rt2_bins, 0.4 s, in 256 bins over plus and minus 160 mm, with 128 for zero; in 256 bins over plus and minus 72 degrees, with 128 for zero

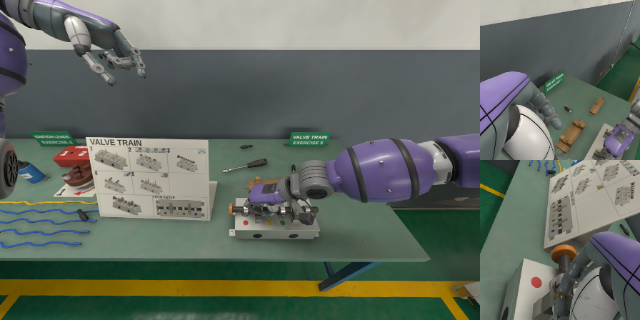R 378 -58 108, 1 4 -100, 35 94 4, 0, tips 17 36 106, 19 55 108, 7 45 63, -10 42 56. L 462 224 488, -41 -49 -77, -77 64 0, 25, tips 15 -19 125, 15 -75 125, 6 -43 74, -10 -40 66. Base. Head 0 42. Camera 117 0 575, 74 0 -67, 0 -100 0

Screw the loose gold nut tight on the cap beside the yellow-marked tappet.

0 127 127 128 127 128 73 254 128 128 128 128 128 128 128 128 128 128 128 128 128 128 128 128 128 128 189 128 128 128 128 128 128 128 128 128 128 128 128 128 128 128 128 128
